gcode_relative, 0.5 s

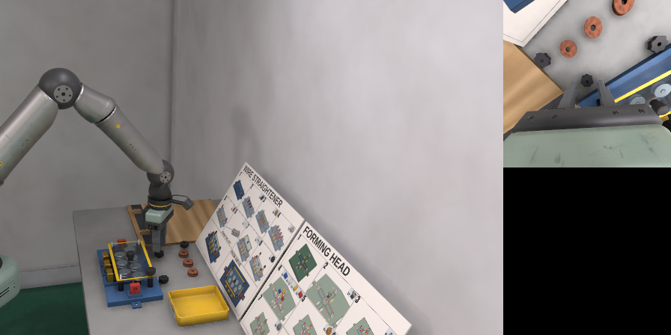R 384 -367 34, 0 0 -100, -100 -9 0, 39. Base. Camera -945 -993 807, 91 25 -33, 29 -96 7

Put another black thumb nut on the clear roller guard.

G91 G1 X-0.1 Y-0.4 Z-24.3 A-0.3 B-0.3 C0.0 S38.6
